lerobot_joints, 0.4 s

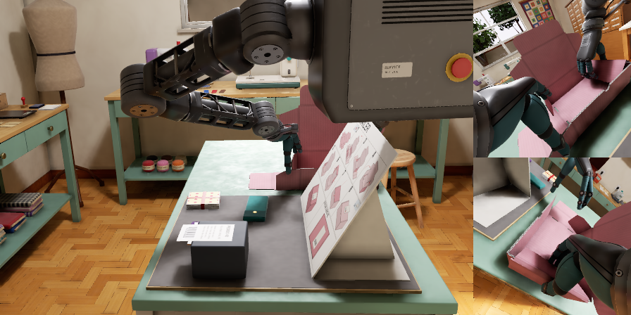R joints 48 34 -67 85 72 -63 -41, 523 -107 867, 0 -20 -98, 14 97 -20, 43, tips 15 16 125, 21 73 125, 4 75 124, -13 72 122. L joints 48 58 -85 117 11 -34 70, 487 126 911, 17 -24 -96, -89 39 -25, 96, tips 15 12 123, 21 -106 124, 4 -106 125, -13 -107 121. Torso joints 440. Base. Camera -870 338 1362, 95 -3 -31, -4 -100 -3
{"right_j1.pos": 48.0, "right_j2.pos": 33.7, "right_j3.pos": -67.2, "right_j4.pos": 84.8, "right_j5.pos": 71.7, "right_j6.pos": -63.1, "right_j7.pos": -40.7, "right_grip.pos": 45, "right_thumb_x.pos": 14.7, "right_thumb_y.pos": 16.1, "right_thumb_z.pos": 124.9, "right_index_x.pos": 21.3, "right_index_y.pos": 73.0, "right_index_z.pos": 125.3, "right_middle_x.pos": 4.0, "right_middle_y.pos": 74.7, "right_middle_z.pos": 123.8, "right_ring_x.pos": -12.5, "right_ring_y.pos": 71.5, "right_ring_z.pos": 121.8, "left_j1.pos": 48.3, "left_j2.pos": 58.1, "left_j3.pos": -84.5, "left_j4.pos": 116.5, "left_j5.pos": 11.3, "left_j6.pos": -34.0, "left_j7.pos": 69.7, "left_grip.pos": 100, "left_thumb_x.pos": 15.1, "left_thumb_y.pos": 12.5, "left_thumb_z.pos": 122.9, "left_index_x.pos": 21.1, "left_index_y.pos": -105.8, "left_index_z.pos": 124.2, "left_middle_x.pos": 4.0, "left_middle_y.pos": -106.2, "left_middle_z.pos": 125.0, "left_ring_x.pos": -12.9, "left_ring_y.pos": -106.9, "left_ring_z.pos": 121.2, "t1.pos": 440.3, "forward.pos": 0.0, "left.pos": 0.0, "turn_left.pos": 0.0}

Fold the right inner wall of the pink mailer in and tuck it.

{"right_j1.pos": 47.5, "right_j2.pos": 33.4, "right_j3.pos": -68.3, "right_j4.pos": 83.6, "right_j5.pos": 70.8, "right_j6.pos": -63.7, "right_j7.pos": -40.3, "right_grip.pos": 29, "right_thumb_x.pos": 15.3, "right_thumb_y.pos": 28.5, "right_thumb_z.pos": 123.5, "right_index_x.pos": 21.3, "right_index_y.pos": 69.0, "right_index_z.pos": 124.9, "right_middle_x.pos": 4.1, "right_middle_y.pos": 71.0, "right_middle_z.pos": 125.2, "right_ring_x.pos": -12.4, "right_ring_y.pos": 69.8, "right_ring_z.pos": 121.6, "left_j1.pos": 47.5, "left_j2.pos": 57.8, "left_j3.pos": -84.4, "left_j4.pos": 116.3, "left_j5.pos": 10.4, "left_j6.pos": -33.9, "left_j7.pos": 70.1, "left_grip.pos": 100, "left_thumb_x.pos": 15.1, "left_thumb_y.pos": 12.0, "left_thumb_z.pos": 122.6, "left_index_x.pos": 21.0, "left_index_y.pos": -105.6, "left_index_z.pos": 124.4, "left_middle_x.pos": 4.0, "left_middle_y.pos": -105.9, "left_middle_z.pos": 125.0, "left_ring_x.pos": -12.8, "left_ring_y.pos": -107.1, "left_ring_z.pos": 121.2, "t1.pos": 440.5, "forward.pos": 0.0, "left.pos": 0.0, "turn_left.pos": 0.0}
